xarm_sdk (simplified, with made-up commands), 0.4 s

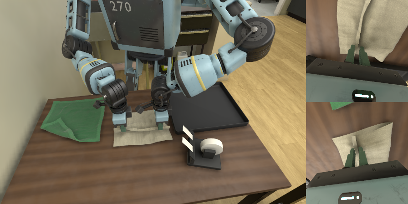R 428 51 41, 0 0 -100, -92 -40 1, 12. L 371 201 40, 1 0 -100, -92 -38 -1, 15. Base. Camera 802 310 623, -68 -22 -70, -29 96 -2
right.set_servo_cartesian([427.7, 50.9, 41.5, 179.7, -0.2, -66.3])
right.set_gripper_position(96)
left.set_servo_cartesian([371.1, 200.6, 39.7, -179.6, 0.1, -67.4])
left.set_gripper_position(117)
base.move(0.0, 0.0, 0.0)

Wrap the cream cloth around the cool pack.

right.set_servo_cartesian([431.3, 52.3, 51.9, 179.7, -0.2, -66.3])
right.set_gripper_position(237)
left.set_servo_cartesian([375.3, 201.6, 49.0, -179.6, 0.2, -67.4])
left.set_gripper_position(233)
base.move(-0.2, 0.1, 0.0)
